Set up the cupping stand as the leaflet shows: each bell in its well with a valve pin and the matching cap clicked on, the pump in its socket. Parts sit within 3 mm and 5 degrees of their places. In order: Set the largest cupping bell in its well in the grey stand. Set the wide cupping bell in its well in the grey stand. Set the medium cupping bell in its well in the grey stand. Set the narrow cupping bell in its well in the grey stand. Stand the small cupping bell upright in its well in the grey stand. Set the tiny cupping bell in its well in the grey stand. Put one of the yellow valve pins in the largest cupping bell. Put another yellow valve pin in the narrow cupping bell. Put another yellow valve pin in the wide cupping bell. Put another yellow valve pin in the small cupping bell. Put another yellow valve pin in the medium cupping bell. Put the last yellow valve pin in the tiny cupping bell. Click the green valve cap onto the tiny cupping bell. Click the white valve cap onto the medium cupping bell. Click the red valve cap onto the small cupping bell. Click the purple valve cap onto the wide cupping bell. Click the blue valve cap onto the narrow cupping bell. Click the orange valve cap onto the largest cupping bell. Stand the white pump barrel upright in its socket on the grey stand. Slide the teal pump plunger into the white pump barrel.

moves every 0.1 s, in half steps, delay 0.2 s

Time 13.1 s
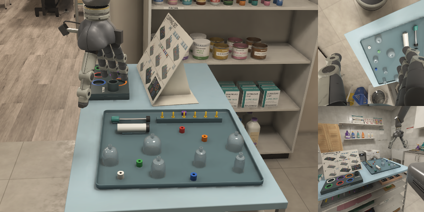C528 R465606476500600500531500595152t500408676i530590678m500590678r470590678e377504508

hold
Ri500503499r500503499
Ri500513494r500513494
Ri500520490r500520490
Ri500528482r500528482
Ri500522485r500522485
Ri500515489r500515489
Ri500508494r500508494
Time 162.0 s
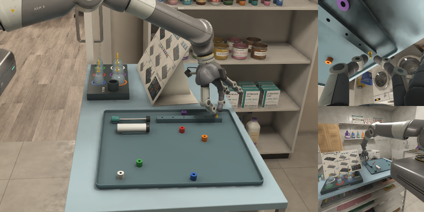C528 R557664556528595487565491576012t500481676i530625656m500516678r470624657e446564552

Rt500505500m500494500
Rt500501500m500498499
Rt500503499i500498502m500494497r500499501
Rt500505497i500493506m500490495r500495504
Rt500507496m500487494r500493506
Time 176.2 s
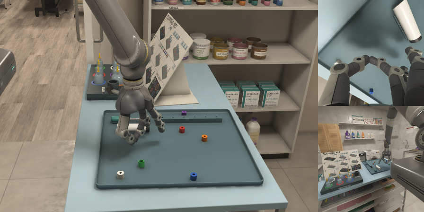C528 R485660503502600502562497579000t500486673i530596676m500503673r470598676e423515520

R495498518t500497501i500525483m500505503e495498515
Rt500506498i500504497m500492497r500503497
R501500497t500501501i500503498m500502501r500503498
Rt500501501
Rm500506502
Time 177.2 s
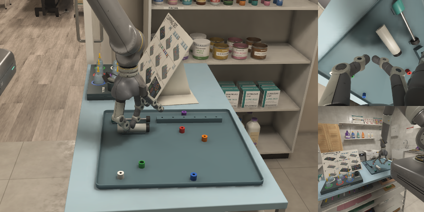C528 R481658515501600502562498579005t500485676i530625657m500513678r470624657e419512527

R523510440517490527500
R524512434519490530500
R526514433519490530500
R524514434519490530500
R524514434519490530500
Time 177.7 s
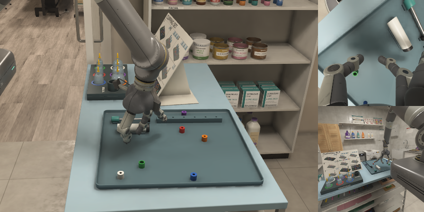C528 R486660502480597514555500583038t500468676i530625657m500530678r470624657e432524514

R524514437518490529500
R521514444516492525500
R517512456513494520500
R511508469510496515500
R506504487
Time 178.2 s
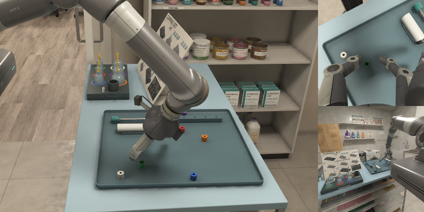C528 R492663485453584527547499588039t500468676i530625657m500530678r470624657e446552497

hold
R499500503
hold
R500504500t500505500m500495500
R500512504
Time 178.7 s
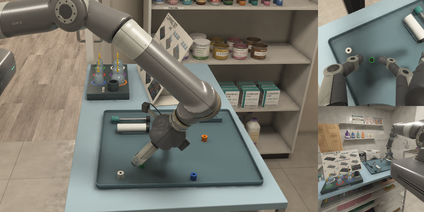C528 R493664482447580529546498589039t500468676i530625657m500530678r470624658e449562493

R501520509501498502500t500505500m500495500
R502524506t500505500m500495500
R501520502500500500500t500505500m500495500
R500514500t500505500m500495500
R500510500t500505500m500495500
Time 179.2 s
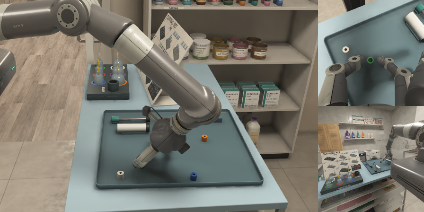C528 R493668483446579529545498589028t500473676i530625657m500525678r470624658e450565493

R500506500t500505500m500495500
Rt500505500m500495500
Rt500502500m500498500
Rt500503499i500499501m500494498r500499500
Rt500506497i500495505m500490495r500495504
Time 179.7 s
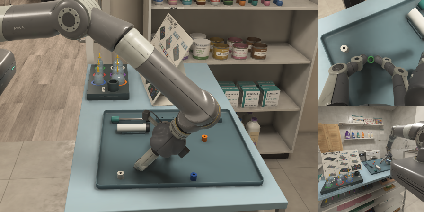C528 R493671483446579529545498589017t500479676i530625657m500519678r470624658e450567493

Rt500504498i500492506m500493497r500492506
R501496502t500505498i500492507m500493498r500494505
R507484507499500498500i500492506
R515474519498498494500t500506498i500492506m500491497r500499501
R530476543496492483500t500505499i500495504m500493498
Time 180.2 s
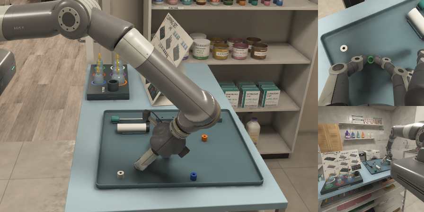C528 R493670483447579529545498589014t500479676i530619662m500517678r470615666e450567493

R542484558494488473500e489436550
R549488569493488467500m500492497
R550490567492488465500t500506498i500501499m500490497r500498501
R550490567493488464500t500507497i500498501m500489496r500497502
R551492569493488464500t500508497m500488496r500497502
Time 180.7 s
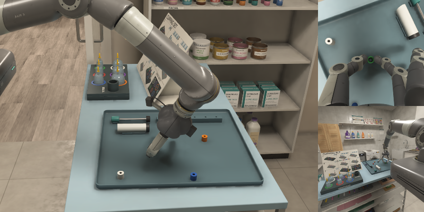C528 R503666495460589522538494592014t500480676i530611668m500517678r470613667e448554503

R553494571493486464500t500509497i500496503m500486495r500495503
R551494569493486464500t500510496i500494503m500485494
R550494567492488462500i500495503
R549494569492488462500i500499501r500496502
R550496570492486465500i500496502r500496502
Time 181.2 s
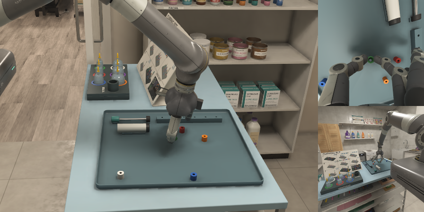C528 R518664514489599513523489597013t500480676i530607671m500517678r470607671e443541514

R551496569492486465500i500497501r500495502
R550496567493486464500i500499500r500495502
R549496569493486464500i500498501r500495502
R549498569493488464500i500496502r500495502
R551502569493488464500
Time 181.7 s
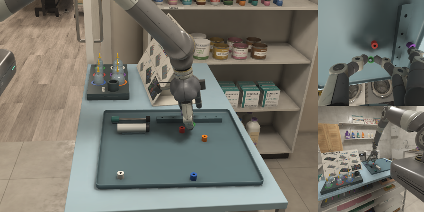C528 R532663533521597507508491599013t500480676i530601673m500517678r470600674e439535525

R549504566493486464500
R545508559493488467500
R533514543494492475500i500498501r500499501
R520518528496494483500
R510512508
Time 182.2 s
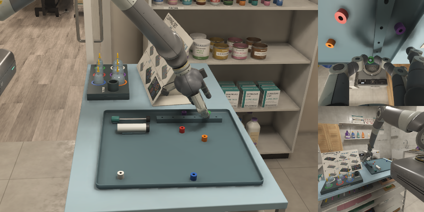C528 R547663551550586506494497600013t500480676i530598675m500517678r470595676e439537538

Rt500508497i500498500m500487495
Rt500507498m500489496
Rt500504499m500493498r500501499
Ri500504498r500504498
Ri500505498r500505497
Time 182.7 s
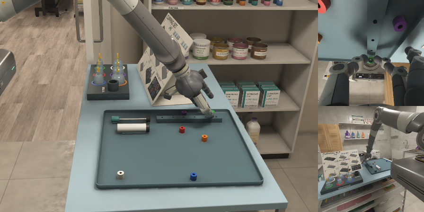C528 R549665555557582506491499600013t500480676i530595676m500517678r470595677e440540541

R499502503i500506498r500506497
R500504504
R500506504
R501506502i500501499r500502499
hold
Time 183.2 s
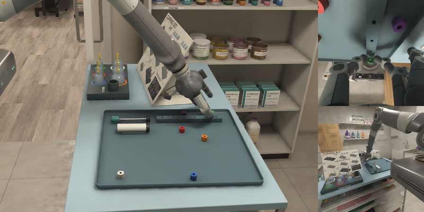C528 R549666555556582506491499600014t500480676i530600674m500517678r470600674e440540542

hold
R499496498
R493486500
R483476499499502498500
R460482497500504500500
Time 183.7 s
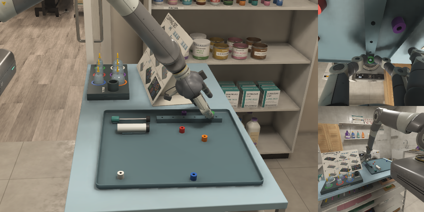C528 R550666556556582506491499600014t500480676i530602673m500517678r470602673e440541542

R437492498500506500500
R426500495500508500500
R426500495500508500500t500505498m500492497
R426500495498506501500t500506498i500498501m500490496r500498501
R430502495498506501500t500507497i500496502m500489495r500496502
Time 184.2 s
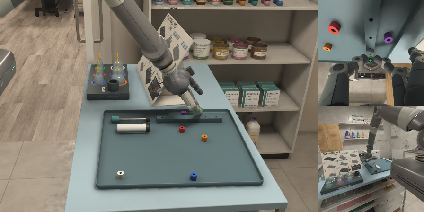C528 R539663555557582504495499600014t500480676i530602673m500517678r470602673e432532546

R449512495500506500500t500508497i500495503m500487495r500495503
R470520498t500509497i500495502m500486495r500495502
R489516498498502501500t500508497i500496502m500488495r500496502
Rt500505498m500493497
Ri500502499m500493498r500502499
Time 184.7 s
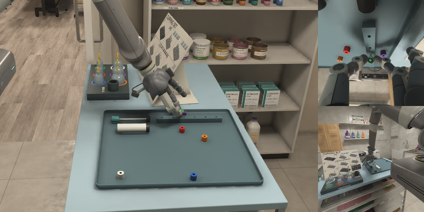C528 R521665554558582501500499600013t500480676i530598675m500517678r470598675e426527551

Ri500504498r500504498
Ri500505497r500505497
R498504501t500504499i500505498r500504498
R498508501
R498508501
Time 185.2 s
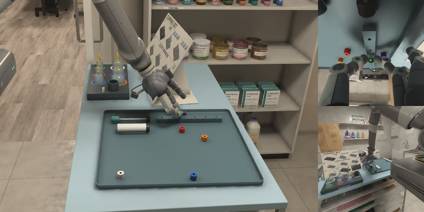C528 R521666553557582500501500600014t500480676i530599674m500518678r470599674e426527553

R497506499r500502499
hold
hold
hold
Rt500502499m500496499
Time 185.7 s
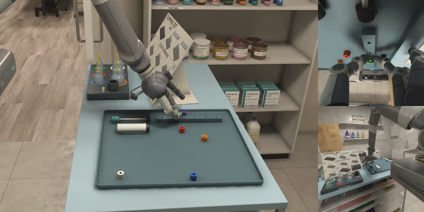C528 R520667554557582500501500600014t500480676i530602673m500517678r470602673e426528553

Rt500499500m500499500r500499500
Rt500498500m500502500
Rt500497500m500503500
Rt500496500m500504500r500501500
Rt500494500i500506496m500507500r500507496
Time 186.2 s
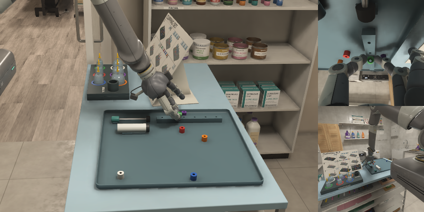C528 R520667553557582500501500600016t500478676i530602673m500518679r470601673e426528553

Ri500514491r500512493
Rt500497500i500516489r500514491
Ri500515489r500512492
Ri500510492r500510492
Ri500507494r500509493
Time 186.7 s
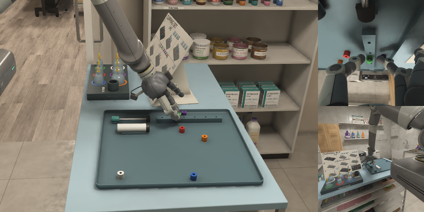C528 R520667553557582500501500600030t500472676i530615664m500525679r470614665e426528553

hold
hold
Ri500501499
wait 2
R503500501502500511500
R506500498501500521500
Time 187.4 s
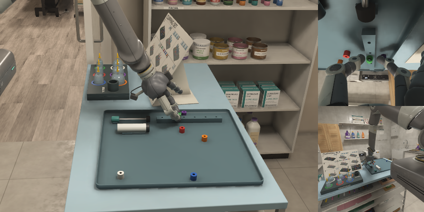C528 R520667553557582500501500600030t500472676i530624657m500526679r470625657e426528553

R509498496501500528500
R509498499503500534500e523510469
R509496496503502538500
R509498499503500538500
R509500496503500538500
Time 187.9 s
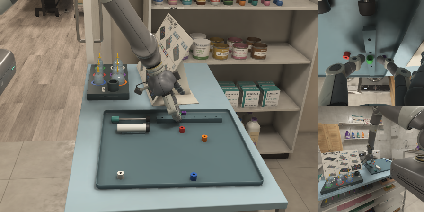C528 R521668553540592500501499600030t500472676i530624657m500526679r470625657e430529547

R511500498503500538500
R511500498503500538500
R509502496503502538500
R508502497503502538500
R506502498502500537500
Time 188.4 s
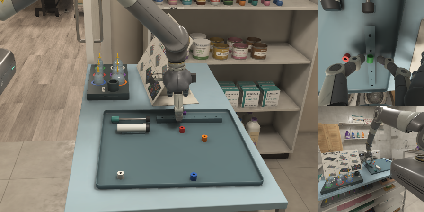C528 R523667553505600503502497600030t500472676i530624657m500526679r470625657e440540541

R506502498503500534500
R504504500502502529500
R502504499502502518500
hold
hold
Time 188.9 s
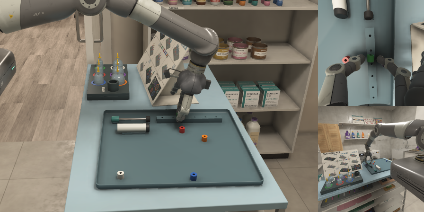C528 R524667553476597505503496600030t500472676i530624657m500526679r470625657e451566538

hold
hold
hold
R500500500
hold
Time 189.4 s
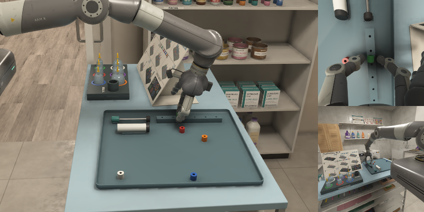C528 R524668553471595505504496600030t500472676i530624657m500526679r470625657e452569537

hold
hold
Rt500506500m500494500
hold
Rt500506500m500494500
Rt500506500m500494500
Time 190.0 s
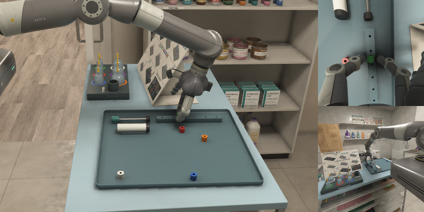C528 R524668553471595505504496600029t500473676i530624657m500525679r470625657e452570537

Rt500506500m500494500
Rt500506499m500498499
Rt500502499m500495498
Rt500506497i500497503m500488495r500496503
Rt500509496i500494505m500481493r500493506
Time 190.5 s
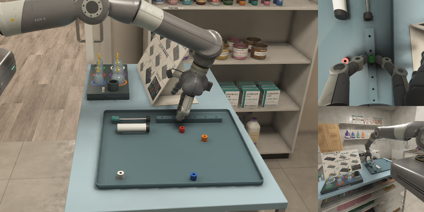C528 R524668553471595505504496600016t500480676i530624657m500519679r470625657e452570537

Rt500511496i500493506m500480492r500493506
Rt500511496i500492506r500492506
Rt500507497i500492506m500486495r500492506
Rt500504499i500492506m500491497r500492506
Ri500492505r500492505
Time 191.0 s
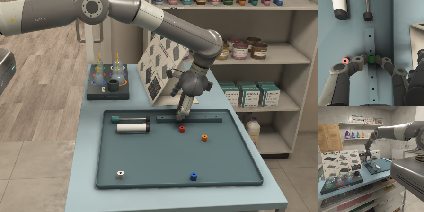C528 R524668553471595505504496600013t500482676i530618663m500518678r470617663e452570537

Ri500492505r500492505
Rt500505498i500492505r500493504
Ri500492505r500492504
R499496498499500498500i500492504
R499486498498500494500
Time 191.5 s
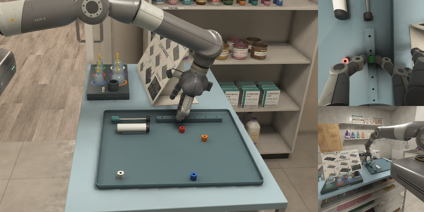C528 R524668553471595505504496600014t500481676i530606670m500518678r470605671e452570537

R500480500500498488500r500497502
R501478502500498478500
R504480502501498471500i500499501r500498501
R508482502499498469500t500506497m500489496r500498501
R514486500500500467500t500508497i500498501m500487495r500498501
